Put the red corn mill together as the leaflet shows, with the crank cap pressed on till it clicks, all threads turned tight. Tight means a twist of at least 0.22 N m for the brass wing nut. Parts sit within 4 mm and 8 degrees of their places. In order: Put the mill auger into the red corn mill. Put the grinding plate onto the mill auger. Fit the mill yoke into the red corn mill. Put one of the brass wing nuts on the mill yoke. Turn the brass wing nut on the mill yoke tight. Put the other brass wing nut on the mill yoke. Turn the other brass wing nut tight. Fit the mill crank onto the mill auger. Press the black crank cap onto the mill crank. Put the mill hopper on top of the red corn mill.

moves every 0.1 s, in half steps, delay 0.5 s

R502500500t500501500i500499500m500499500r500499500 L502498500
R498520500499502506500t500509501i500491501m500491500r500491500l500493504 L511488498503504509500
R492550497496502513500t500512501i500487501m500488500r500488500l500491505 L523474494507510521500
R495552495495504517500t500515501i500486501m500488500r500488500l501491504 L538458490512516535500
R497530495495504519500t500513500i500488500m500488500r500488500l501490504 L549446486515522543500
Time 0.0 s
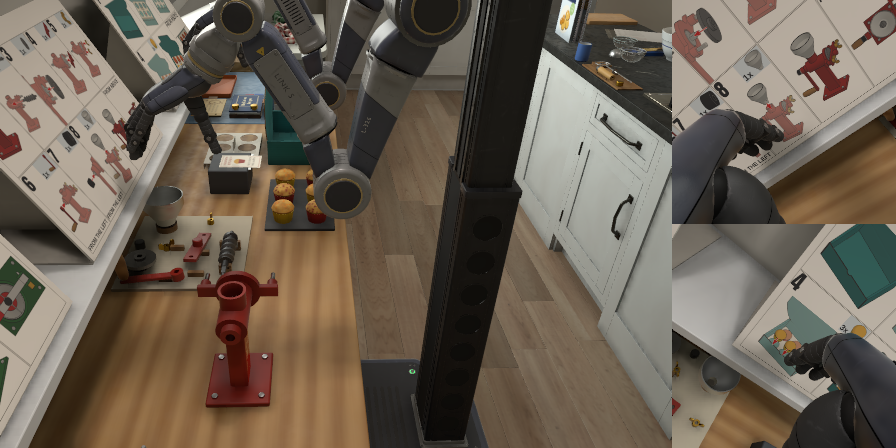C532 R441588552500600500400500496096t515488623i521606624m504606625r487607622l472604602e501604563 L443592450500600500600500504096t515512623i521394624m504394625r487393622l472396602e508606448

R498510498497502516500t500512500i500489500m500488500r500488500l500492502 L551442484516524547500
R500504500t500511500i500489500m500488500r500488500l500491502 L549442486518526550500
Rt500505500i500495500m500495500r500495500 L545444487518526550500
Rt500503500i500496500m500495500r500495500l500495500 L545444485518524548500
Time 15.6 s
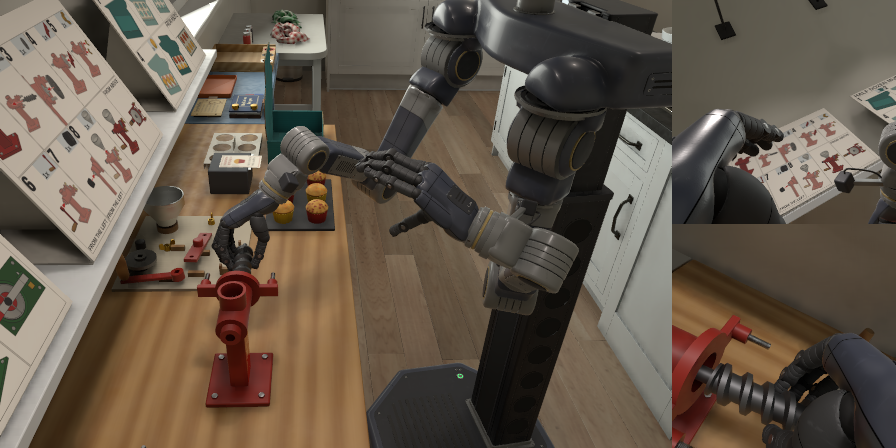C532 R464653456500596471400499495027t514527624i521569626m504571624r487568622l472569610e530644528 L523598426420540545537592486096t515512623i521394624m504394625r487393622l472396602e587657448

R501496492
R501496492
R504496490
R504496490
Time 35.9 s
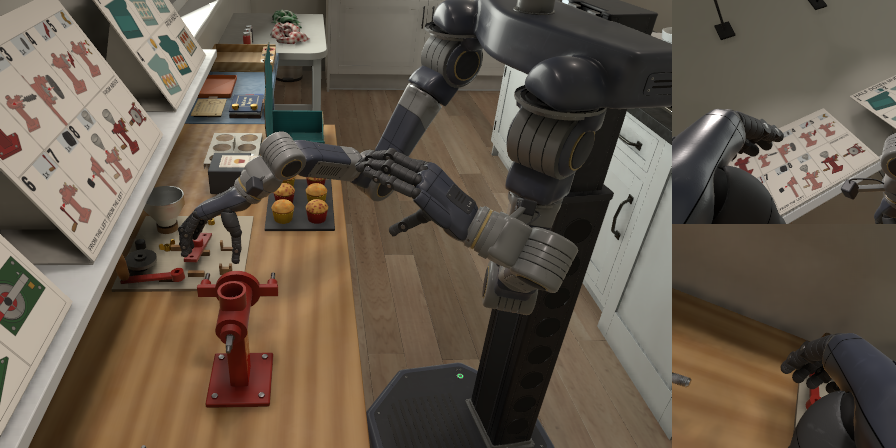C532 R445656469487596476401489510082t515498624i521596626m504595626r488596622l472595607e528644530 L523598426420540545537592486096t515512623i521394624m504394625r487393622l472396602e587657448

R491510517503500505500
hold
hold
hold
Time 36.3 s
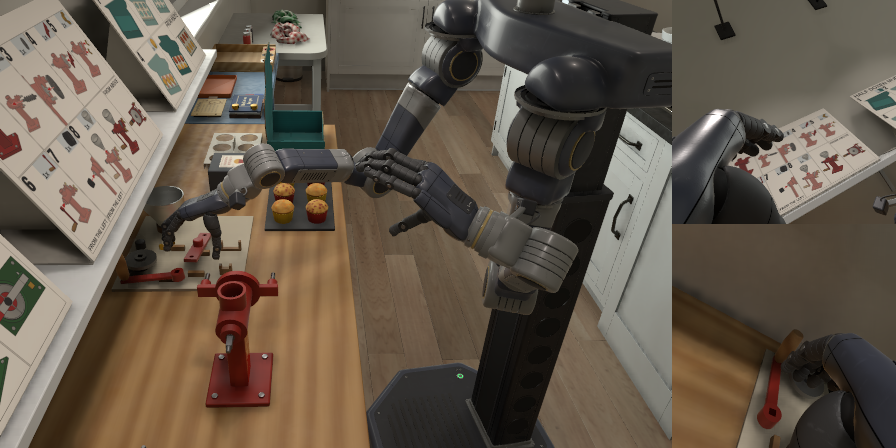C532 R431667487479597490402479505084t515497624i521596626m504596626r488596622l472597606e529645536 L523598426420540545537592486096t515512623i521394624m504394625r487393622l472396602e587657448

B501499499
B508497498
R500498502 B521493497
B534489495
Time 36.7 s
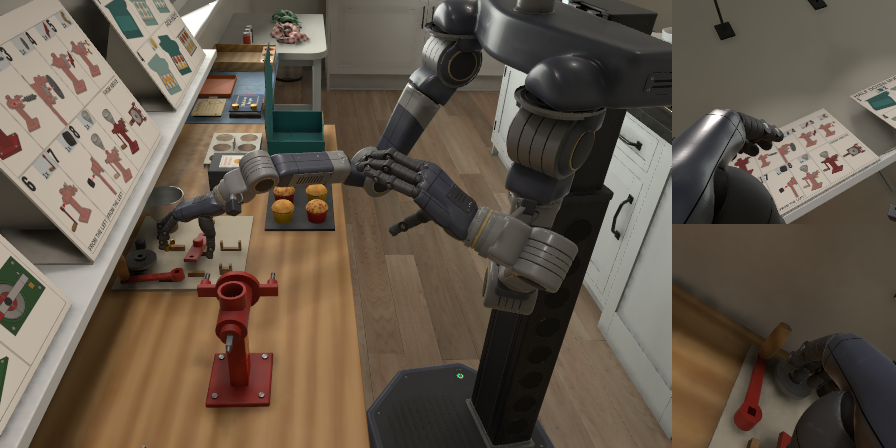C532 R427670492476597493403476503084t515497624i521596626m504596626r488596622l472597606e529646538 L523598426420540545537592486096t515512623i521394624m504394625r487393622l472396602e587657448

B541486493
B541485493
B534487495
B522492497
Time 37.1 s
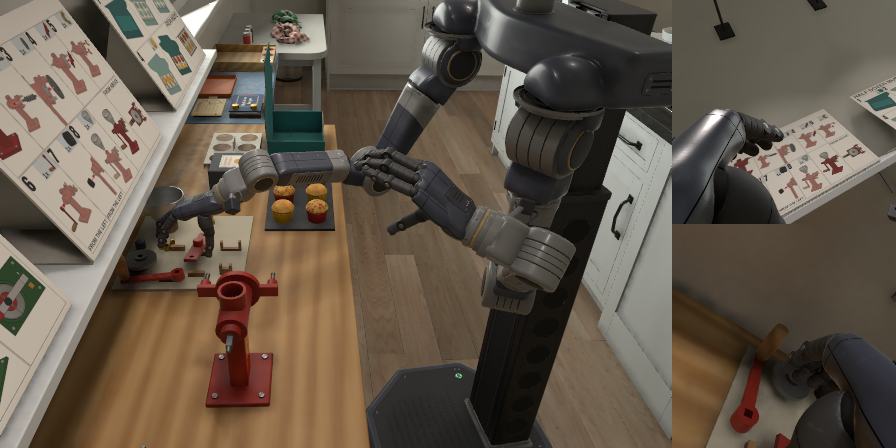C532 R426669493475597494403475503084t515497624i521596626m504596626r488596622l472597606e528646538 L521598427420539545537592486096t515512623i521394624m504394625r487393622l472396602e585657448

hold
hold
hold
hold
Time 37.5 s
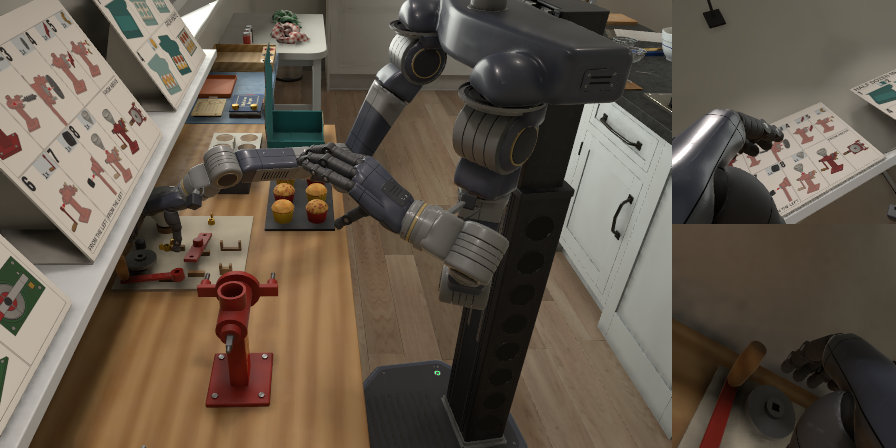C532 R406671499476597494403476505084t515497624i521596626m504596626r488596622l472597606e512646542 L499599431421540547538591485096t515512623i521394624m504394625r487393622l472396602e567657451

hold
hold
hold
hold
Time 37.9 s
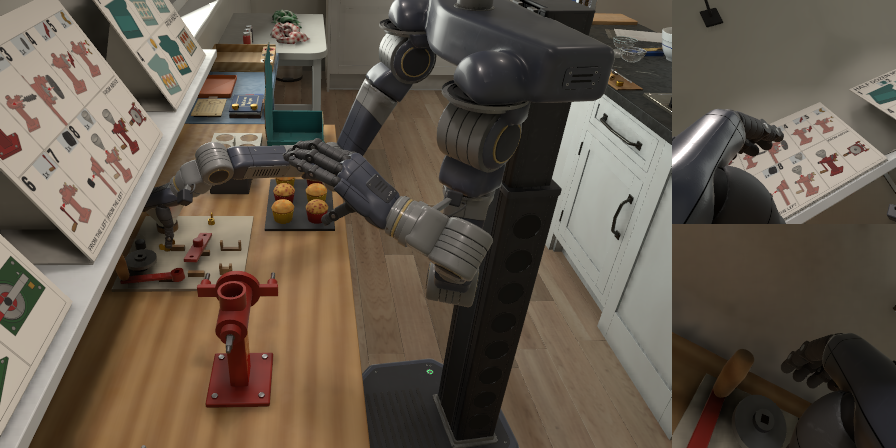C532 R404669500475597494403475506084t515497624i521596626m504596626r488596622l472597606e507646544 L498598432421539547537592485096t515512623i521394624m504394625r487393622l472396602e562657452

hold
hold
R482518513502498498500
R466532523506496499500
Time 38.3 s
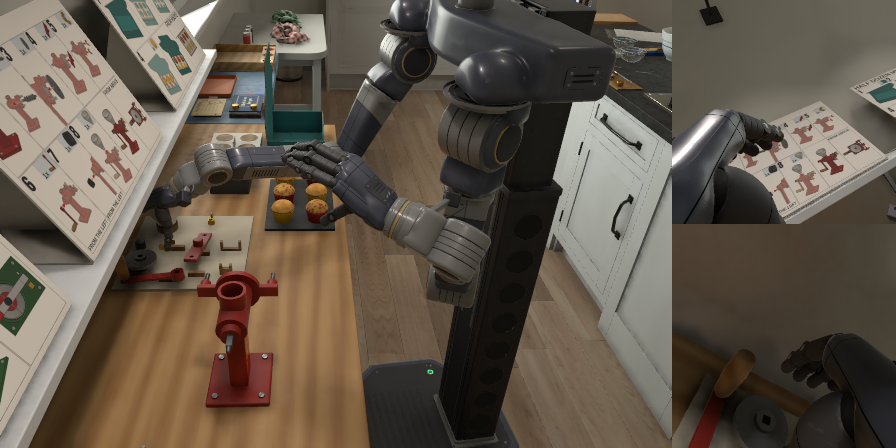C532 R403670501476597494403476506084t515497624i521596626m504596626r488596622l472597606e506646544 L496598432421540547537592485096t515512623i521394624m504394625r487393622l472396602e561657452

R477524518
R495506507
R502498502500500500500
hold
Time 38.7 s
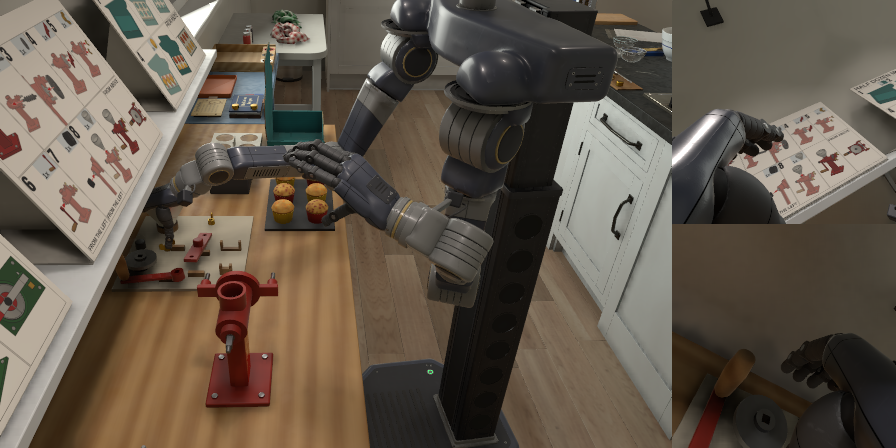C532 R403670501475597494403476505084t515497624i521596626m504596626r488596622l472597606e506646544 L497598432421540547537592485096t515512623i521394624m504394625r487393622l472396602e561657452

R502502500500500498500
R498512500501498492500
R492524499503498482500
R490534500504498474500
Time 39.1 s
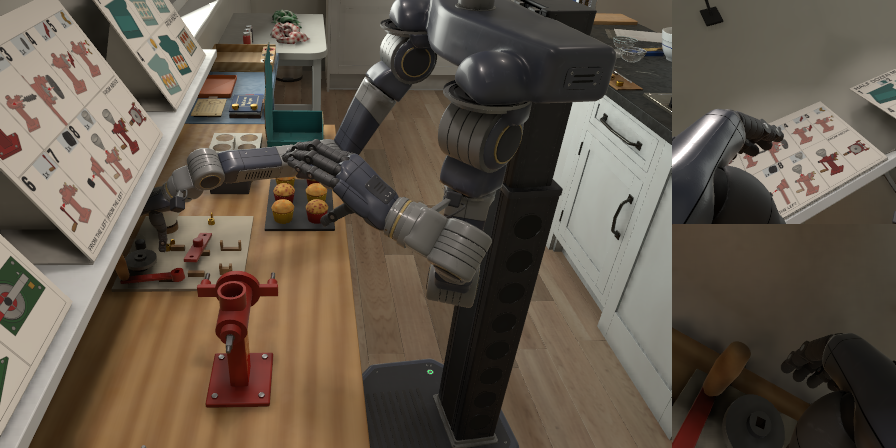C532 R398675504476597496403476503084t515497624i521596626m504596626r488596622l472597606e504644544 L497598432421540547537592485096t515512623i521394624m504394625r487393622l472396602e561657452

R492538501505496472500
R496530499503496480500
R500518500502498488500
R502508500501500494500
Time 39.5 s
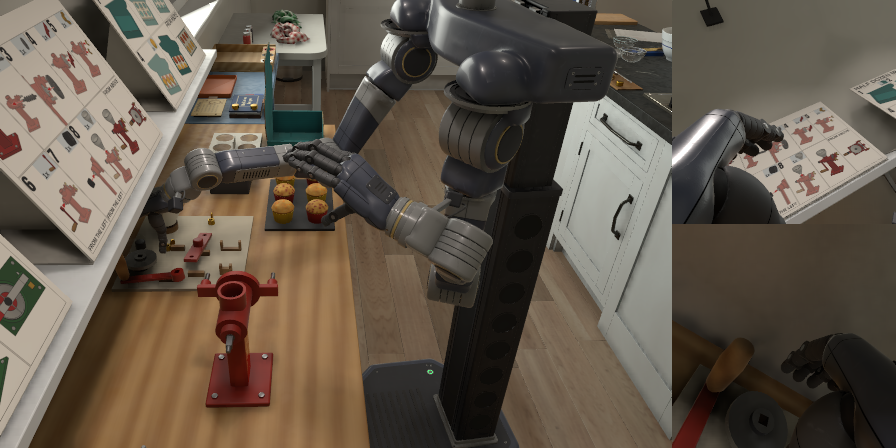C532 R398678504483599497401483502084t515497624i521596626m504596626r488596622l472597606e501642543 L497598432421540547537592485096t515512623i521394624m504394625r487393622l472396602e561657452

hold
R502498502
hold
hold
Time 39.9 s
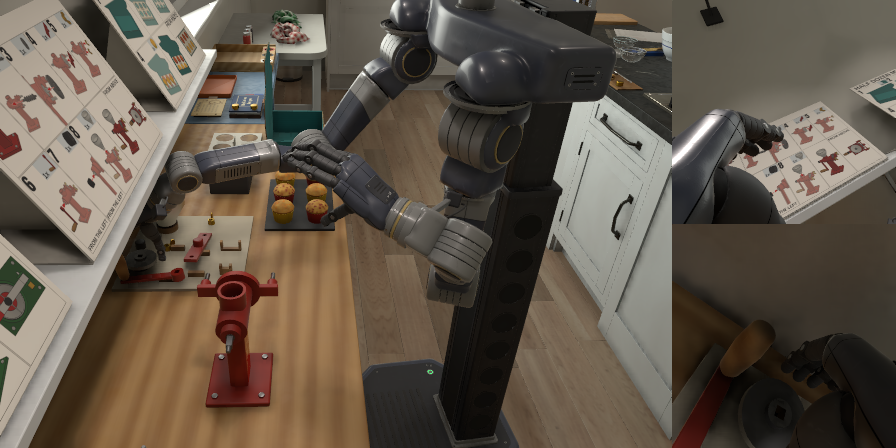C532 R397684503498600500400498500084t515497624i521596626m504596626r488596622l472597606e495637541 L497598432421540547537592485096t515512623i521394624m504394625r487393622l472396602e561657452

hold
hold
R500498500
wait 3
R504502503t500505500i500496500m500495500r500496500l500496502
R504504503
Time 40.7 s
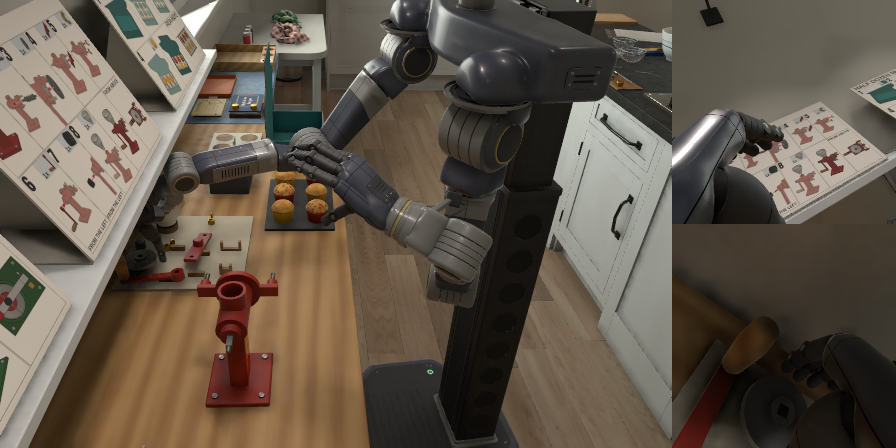C532 R397685504500600500400500500084t515497624i521596626m504596626r488596622l472597606e494636540 L497598432421540547537592485096t515512623i521394624m504394625r487393622l472396602e561657452

Rt500504500i500496500m500495500r500495500l500496502
Rt500504500i500496500m500495500r500495500l500496501
Rt500504500i500496500m500495500r500495500l501495501
Rt500504500i500496500m500495500r500495500l500495501
Rt500504500i500496500m500495500r500495500l500498500
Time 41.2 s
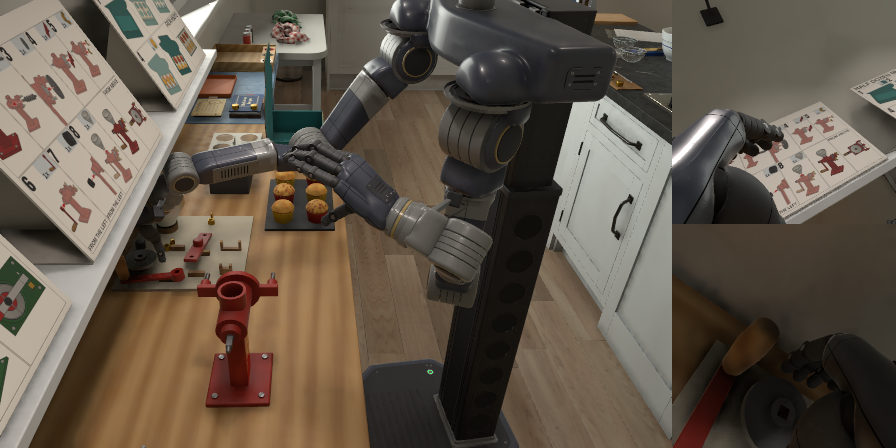C532 R397685504500600500400500500078t515500625i521594626m504593626r488594622l472595607e494636540 L497598432421540547537592485096t515512623i521394624m504394625r487393622l472396602e561657452

Rt500504500i500496500m499500500r500495500l499501499
Rt500499500i500496500r500495500l499503498
Rt500507500i500498500m500497499r500497500l499501498
Rt501523498i500490500m500493499
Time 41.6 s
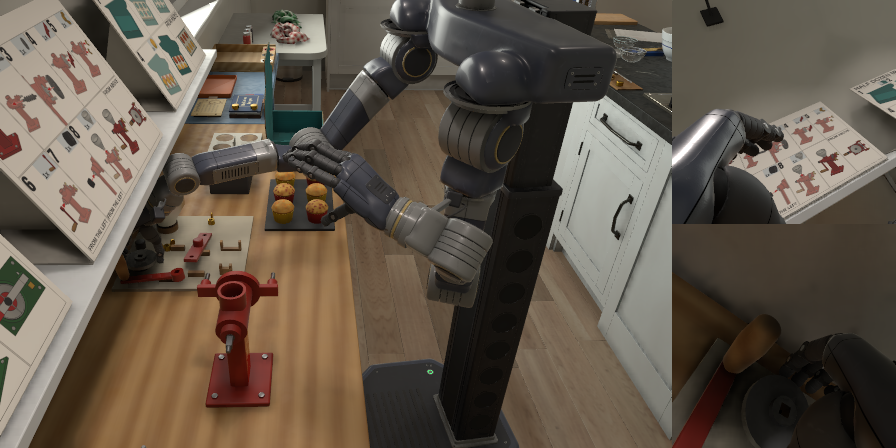C532 R397686504500600500400500500069t515504624i521589626m504588626r488589622l473588610e494636540 L497598432421540547537592485096t515512623i521394624m504394625r487393622l472396602e561657452

Rt502537494i499483499m501489499
R502494502499500504500t503539492i499480498m500488498
R506470503497502518500t503539491i499477497m501485497r500498500l500499500
R516444499493504529500l500498500
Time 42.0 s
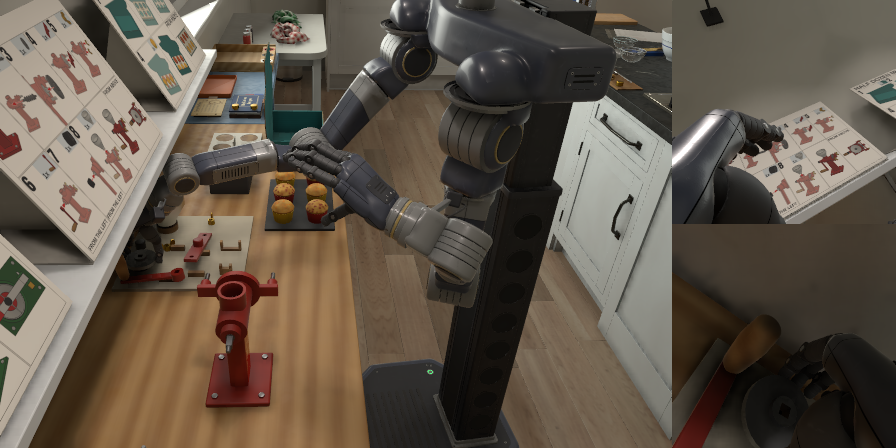C532 R397686504500600500400500500066t515506624i521586626m504587626r488583622l473582611e494636540 L497598432421540547537592485096t515512623i521394624m504394625r487393622l472396602e561657452

R549438484484512522500i499476497m501484497
R579444467475520504500t502538491r500495499
R593456453470524487500
R596468447467524476500
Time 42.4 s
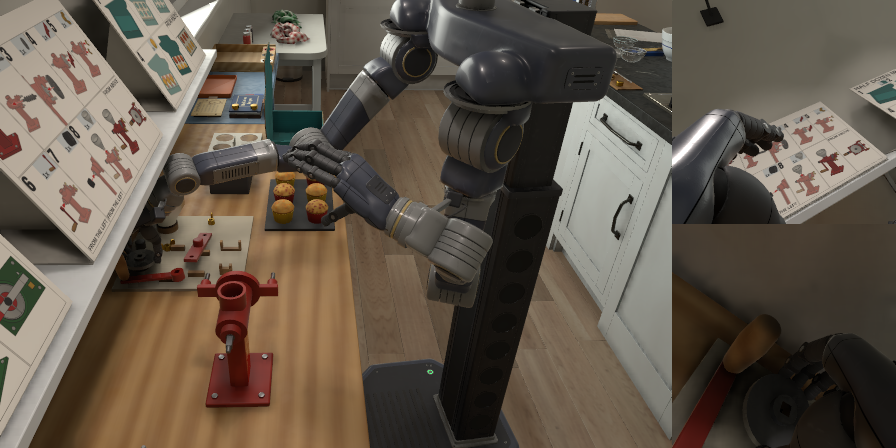C532 R397685504499600500400499500062t515510624i521587626m504587626r488581622l473583609e494636540 L497598432421540547537592485096t515512623i521394624m504394625r487393622l472396602e561657452

R598474446466524470500
R598476446467524466500
R597474443465524466500
R597472443464524463500
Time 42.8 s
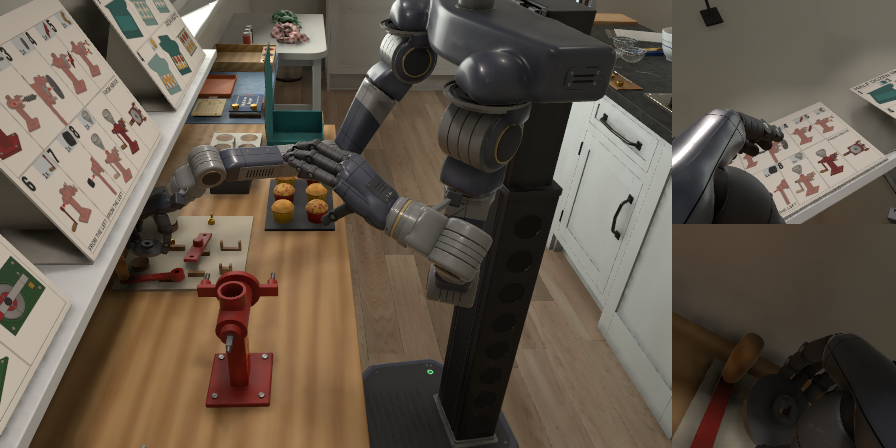C532 R406674500485598490402486510061t515510625i521586626m504587625r488580622l473581609e506645543 L497598432421540547537592485096t515512623i521394624m504394625r487393622l472396602e561657452

R592472445464524461500
R584476447462526461500
R571480453462526459500
R560482459463526457500
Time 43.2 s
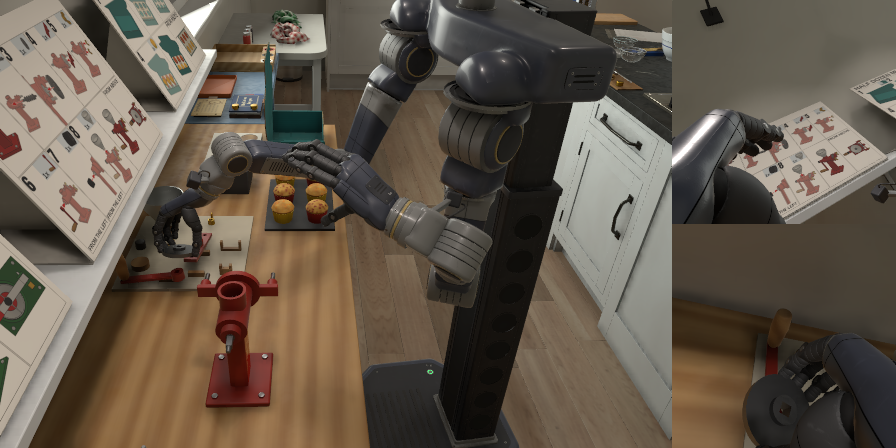C532 R427668487500594467405510529061t515510625i521586626m504586625r487579621l473581609e512648539 L497598432421540547537592485096t515512623i521394624m504394625r487393622l472396602e561657452

R546486465463526457500
R535490471463524457500
R529492474463524457500
R525492474465524458500
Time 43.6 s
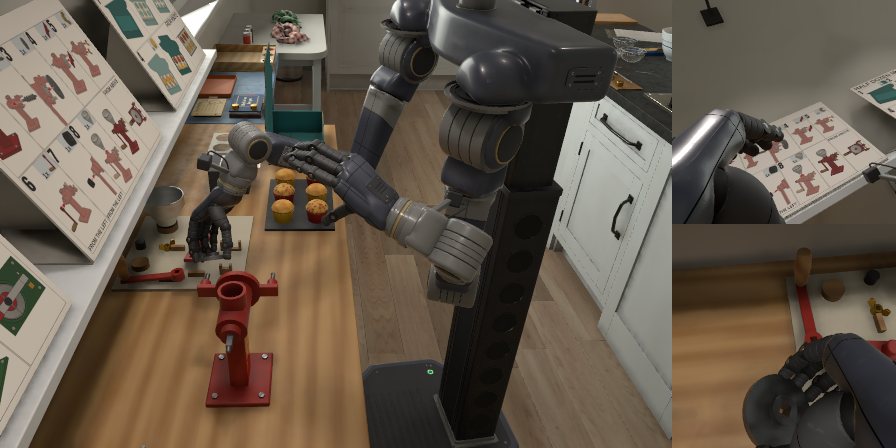C532 R447662475514580441418543539061t515510625i521586626m504586625r487579621l473581609e517649535 L497598432421540547537592485096t515512623i521394624m504394625r487393622l472396602e561657452

R521490473465526458500
R517490472465526458500
R515492472462524459500
R515492472464522461500
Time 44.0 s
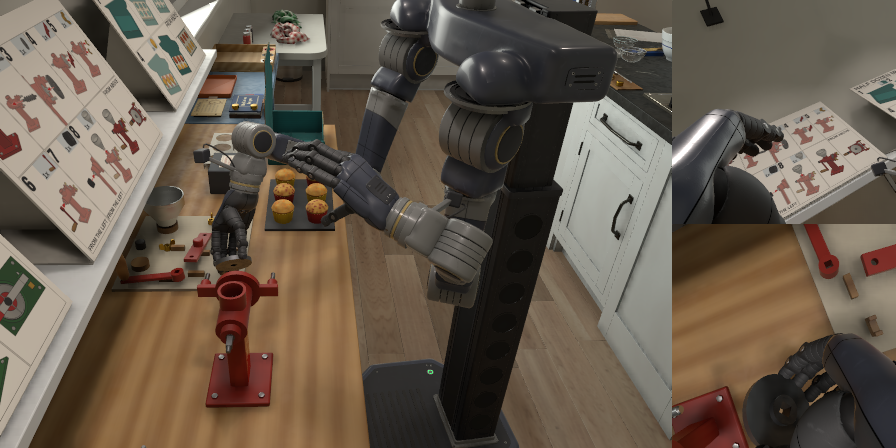C532 R457658466521554419445575536061t515510625i521586626m504586625r487579621l473581609e520650533 L497598432421540547537592485096t515512623i521394624m504394625r487393622l472396602e561657452

R512492480475518469500
R508494487485512481500
R503496494491506490500
R502498500t501538491r501496500
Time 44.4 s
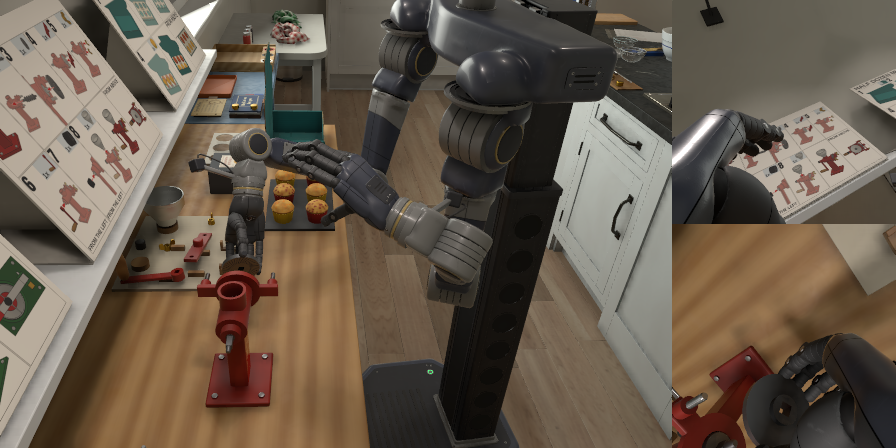C532 R462655458515520403483597517061t515510625i521586626m504586625r487579621l473581609e525652533 L497598432421540547537592485096t515512623i521394624m504394625r487393622l472396602e561657452

hold
hold
hold
hold
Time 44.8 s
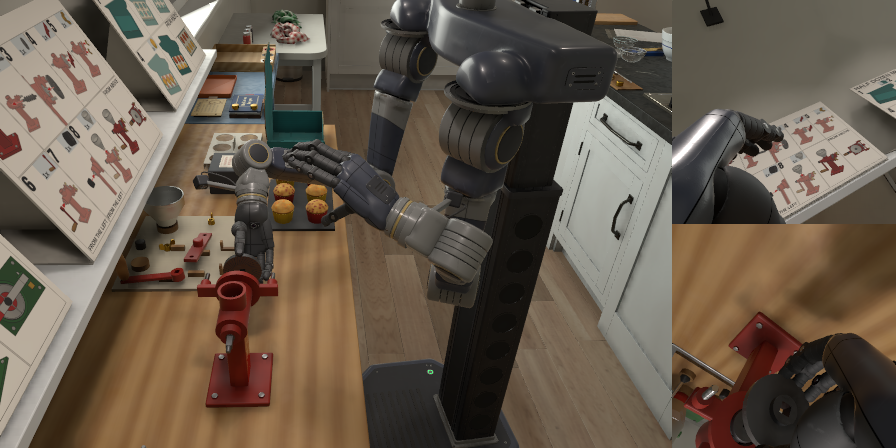C532 R463653453505500400503600501061t516510625i521586626m504586625r487579621l473581609e528653534 L497598432421540547537592485096t515512623i521394624m504394625r487393622l472396602e561657452

R504498501
hold
hold
R502498502
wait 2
R501498496
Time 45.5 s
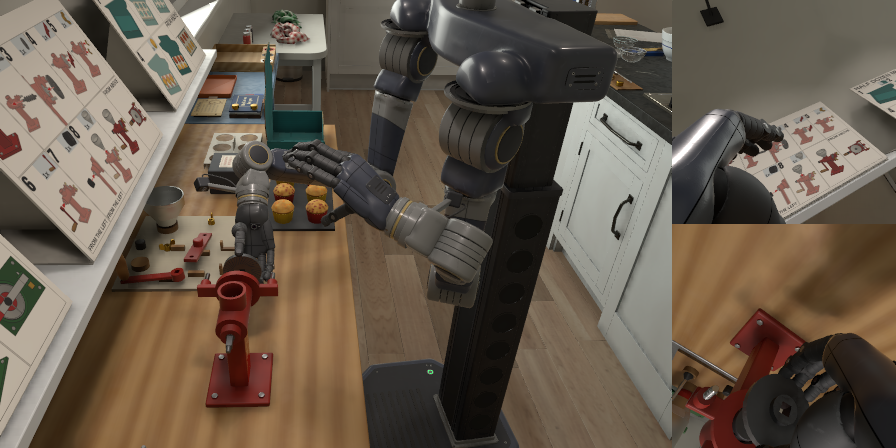C532 R463653453505500400504600500061t515510625i521586626m504586625r488579622l473581609e528653534 L497598432421540547537592485096t515512623i521394624m504394625r487393622l472396602e561657452

R502496488
R501494480
R501494480
R501496484t500538491m501485498
R501496492
R500498498
R502498500
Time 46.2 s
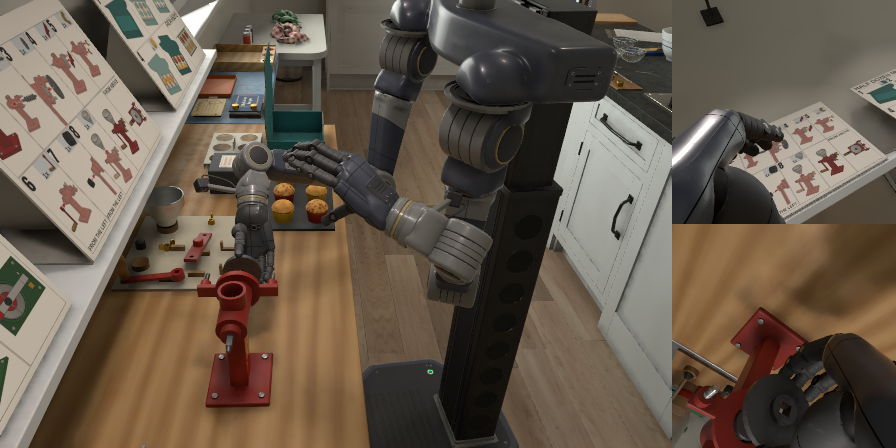C532 R463653451505500400504600500061t515510625i521586626m504586625r488579622l473581609e527652533 L497598432421540547537592485096t515512623i521394624m504394625r487393622l472396602e561657452

hold
hold
hold
R500498500502502500500
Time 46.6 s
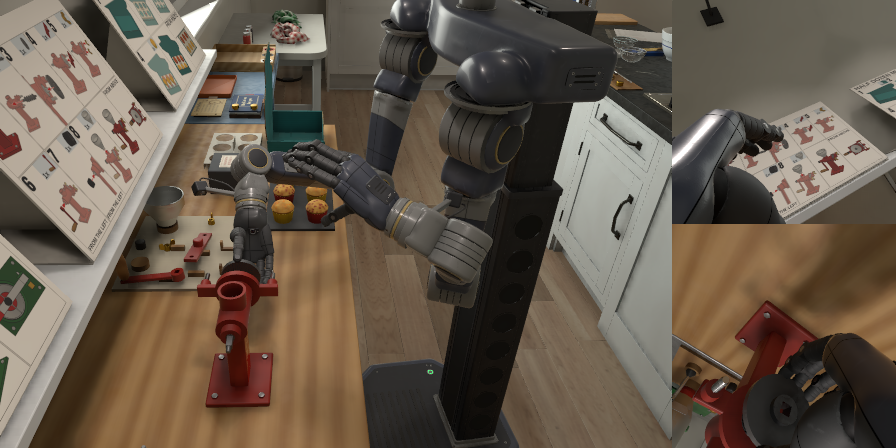C532 R463652448505500400504600500061t515510625i521586626m504587625r488580622l473581609e526652532 L497598432421540547537592485096t515512623i521394624m504394625r487393622l472396602e561657452

hold
R501496496
R503496492
R504498488
R502498490
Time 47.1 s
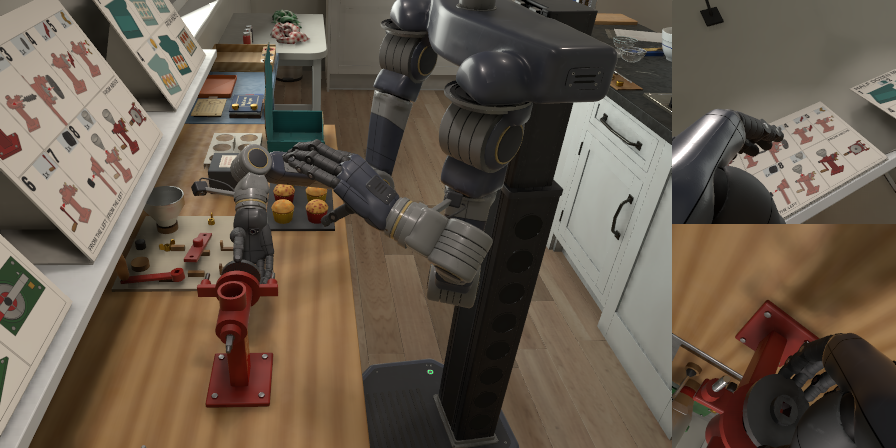C532 R463653448505500400504600500061t514510625i521586626m504587625r488580622l473581609e526652531 L497598432421540547537592485096t515512623i521394624m504394625r487393622l472396602e561657452

R502496490
R502498490
R502498490
R503498492
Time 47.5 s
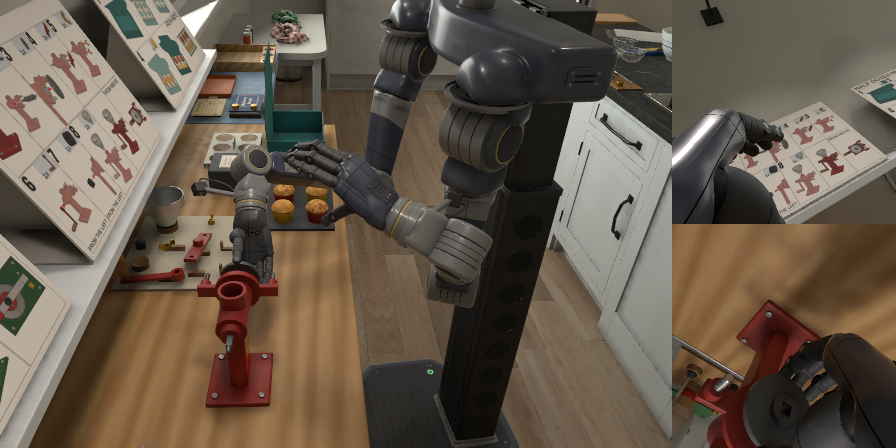C532 R463652447504501400504600501061t514510625i521586626m504587625r488580622l473581609e526651531 L497598432421540547537592485096t515512623i521394624m504394625r487393622l472396602e561657452

R503498492t502538491
R502498490
R502498490
R502498490
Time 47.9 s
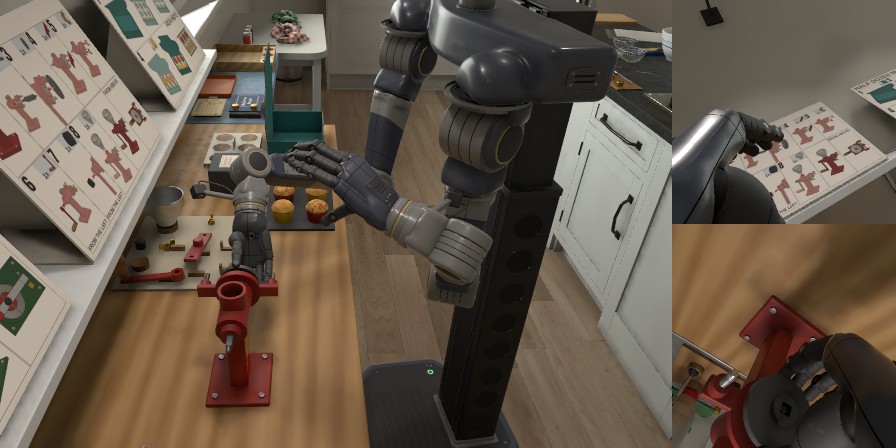C532 R463652443504501400504600501061t514510625i521586626m504587625r488580622l473581609e525651529 L497598432421540547537592485096t515512623i521394624m504394625r487393622l472396602e561657452

hold
hold
hold
hold
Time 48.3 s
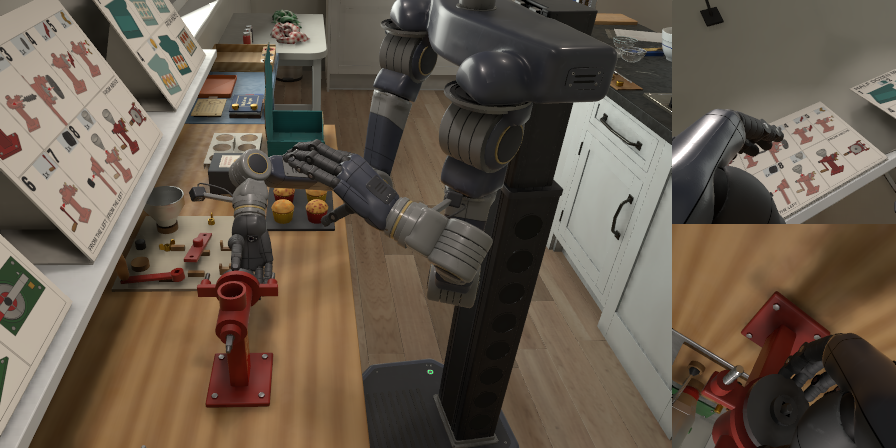C532 R463652441504501400504600501061t514510625i521586626m504587625r488580622l473581609e525651529 L497598432421540547537592485096t515512623i521394624m504394625r487393622l472396602e561657452

Rt501520497i500488499m500492499r500498500
R502498502t501500500i500500501m500499500r500499500
Rt500499500i500502500m500501500r500502500l500502500
Rt500498500i500503500m500503500r500503500l500503500
Rt499497500i500503500m500504500r500504500l500504500
R503498505t500490500i500507500m500508500r500511500l500511498
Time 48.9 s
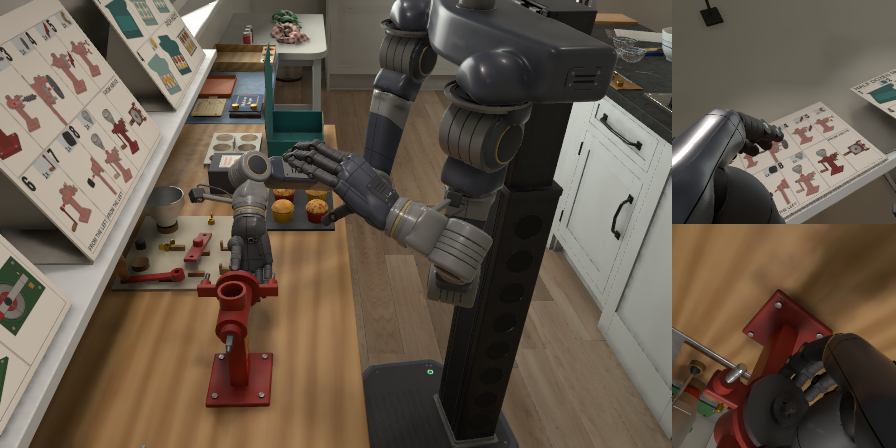C532 R463652441504501400504600501061t514510624i521586626m504587625r488580622l473581609e525650528 L497598432421540547537592485096t515512623i521394624m504394625r487393622l472396602e561657452

R502500514t500489500i500508500m500508500r500512500l500512498
R502500527t501494500i500504500m500504500
R500498536t501500500i500499500m500499500
R499498540t500502500
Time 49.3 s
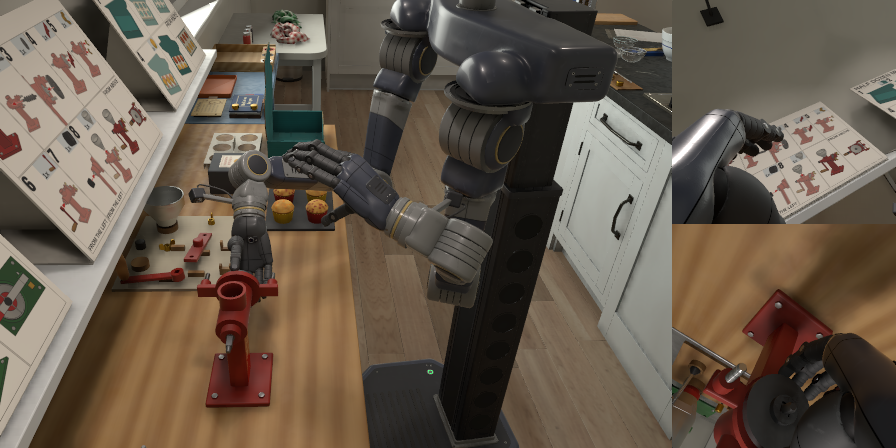C532 R463652441504501400504600501067t515507624i521589626m504590626r488582622l473584609e525650528 L497598432421540547537592485096t515512623i521394624m504394625r487393622l472396602e561657452

R500500535
R500498522
R502500511
hold
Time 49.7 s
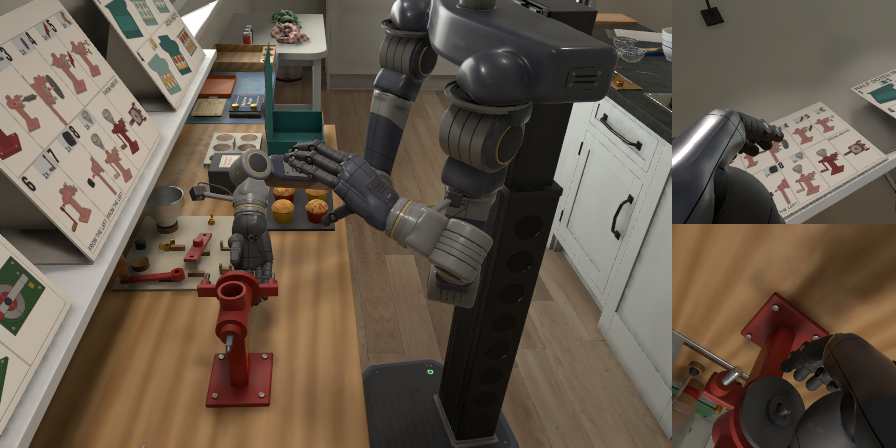C532 R463652444504501400504600501085t515497624i522597626m504597626r488594622l473595607e526651530 L497598432421540547537592485096t515512623i521394624m504394625r487393622l472396602e561657452

hold
hold
R497502520508492512500t500508500i500494500m500492500r500493500l500491502
R491508539518484525500t500512500i500490500m500489500r500489500l500488502
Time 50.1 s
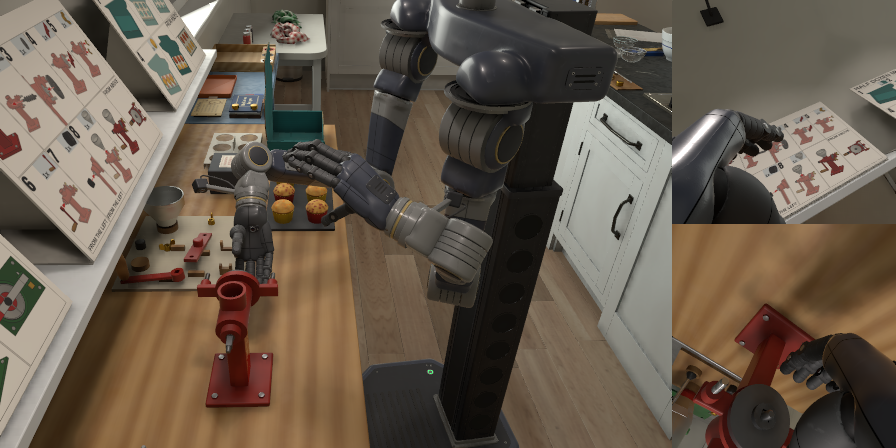C532 R463652450504501400504600501081t515499624i521594626m504595626r488595622l473594607e526652532 L497598432421540547537592485096t515512623i521394624m504394625r487393622l472396602e561657452

R487512555524480537500t500512500i500490500m500488500r500489500l500487501
R486514560529476543500t500511500i500491500m500488500r500489500
R483514564531474546500t500510500i500490500m500493500r500494500l499499499
R479514565531472546500t500503500i500495500m500494500r500495500l499498500
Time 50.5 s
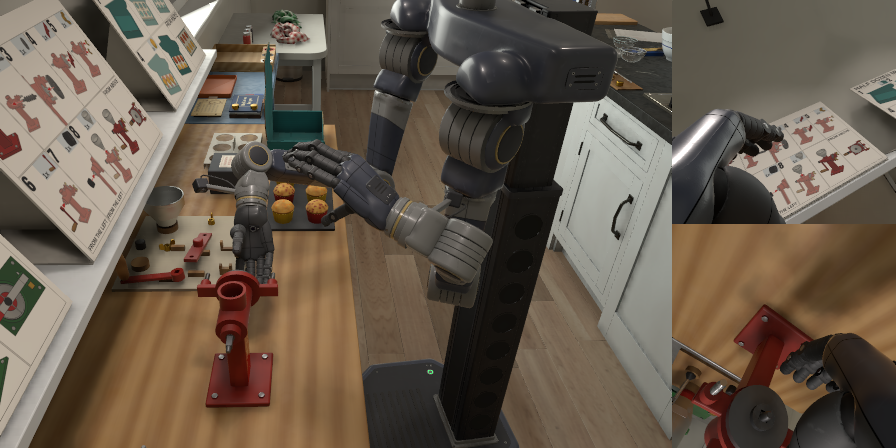C532 R463653451505502400503600502080t515499624i521594626m504595626r488594622l473594607e526652532 L497598432421540547537592485096t515512623i521394624m504394625r487393622l472396602e561657452

R471514566531470544500t500502500i500495500m500496500r500496500l500498500
R464512567532466542500i500497499m500498499
R458512570532466540500t501510499i499492499m500497499
R456514572532466538500t500502500i500498500m500499500
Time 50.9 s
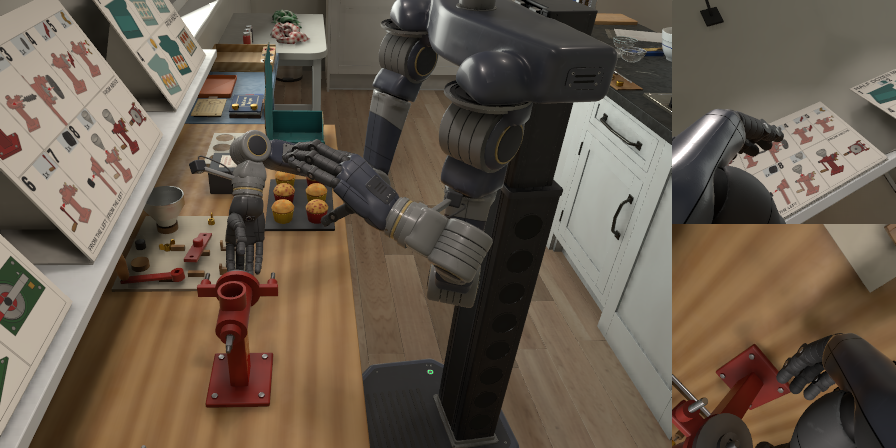C532 R460656463517524404473594519051t515514625i521581626m504579626r488580622l473579609e524652534 L497598432421540547537592485096t515512623i521394624m504394625r487393622l472396602e561657452

R456514572534464538500t500507499i500496500m500498500
R456514570534464538500t500497500i500503500m500501500
R458514570532464538500
R458514572532464538500
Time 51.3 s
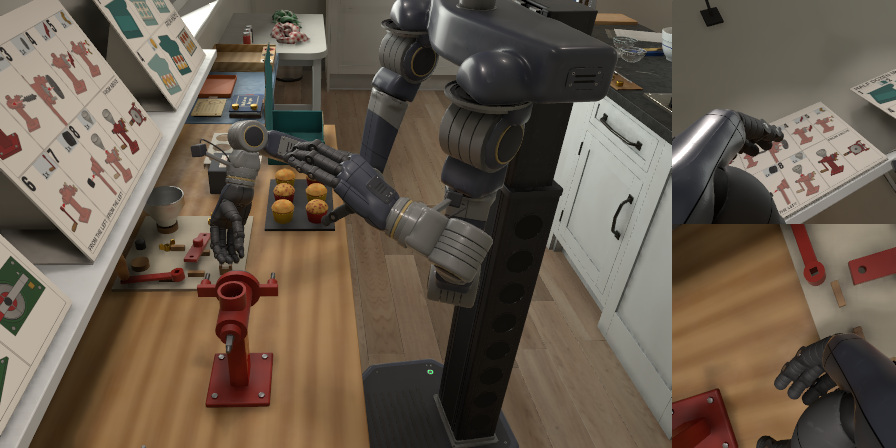C532 R453660478526552419439574528042t515517625i521574625m504575625r488575622l473577609e521652537 L497598432421540547537592485096t515512623i521394624m504394625r487393622l472396602e561657452

R458516572532464538500
R458518570532464540500
R460518570534464540500
R462516569532466538500
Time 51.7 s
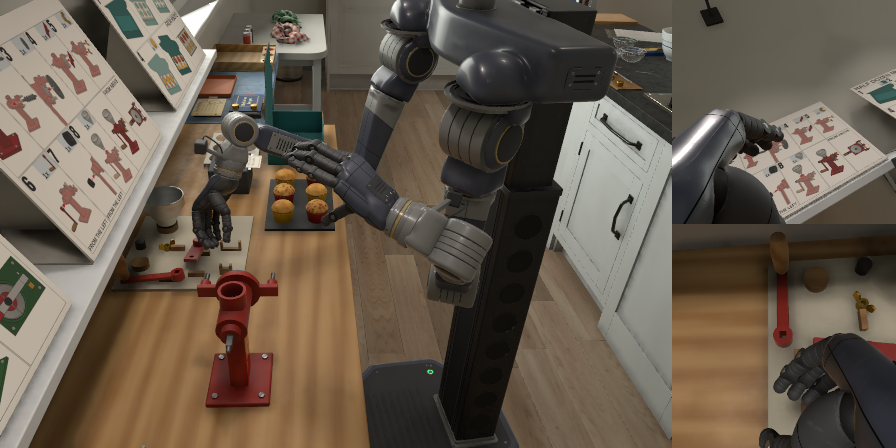C532 R443665494526578442414546524036t515522624i521572625m504574625r488575622l473577609e518651541 L497598432421540547537592485096t515512623i521394624m504394625r487393622l472396602e561657452

R471512552524474528500
R483508532515484517500
R493504515507494509500
hold
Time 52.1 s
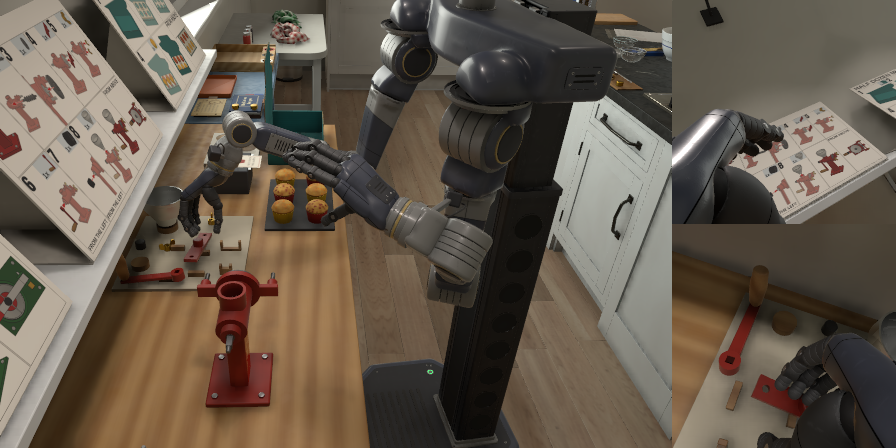C532 R433669511513594469401515505040t515520624i521574625m504574625r488575622l473577609e518652546 L497598432421540547537592485096t515512623i521394624m504394625r487393622l472396602e561657452

hold
R502498500500500500500
R502500498
R502512498
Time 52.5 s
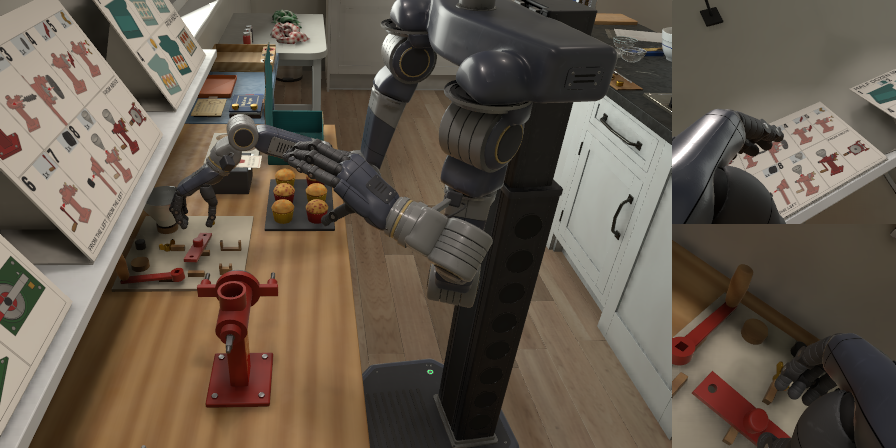C532 R426672521499599486401498489040t515520624i521574625m504575625r488575622l473577609e521653549 L497598432421540547537592485096t515512623i521394624m504394625r487393622l472396602e561657452

R505526497
R503538494
R501542494
R503536494
R503522496
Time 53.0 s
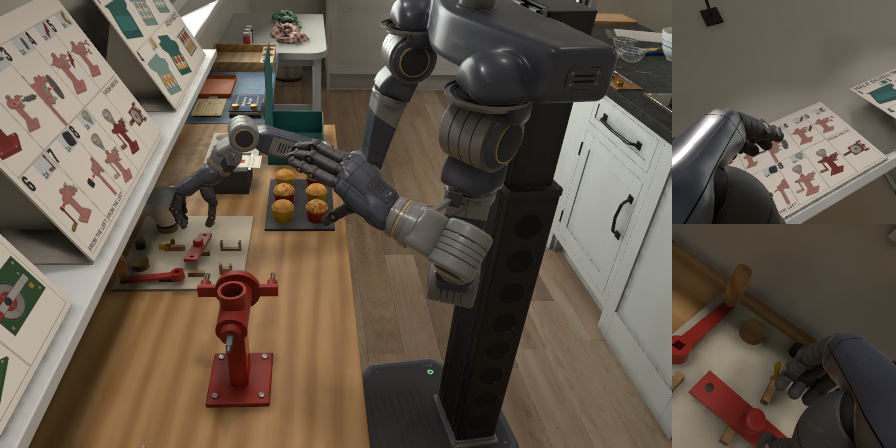C532 R426672521498599486401497489040t515520624i521574625m504575625r488575622l473577609e522653549 L497598432421540547537592485096t515512623i521394624m504394625r487393622l472396602e561657452

R502508498
R502502500
hold
hold
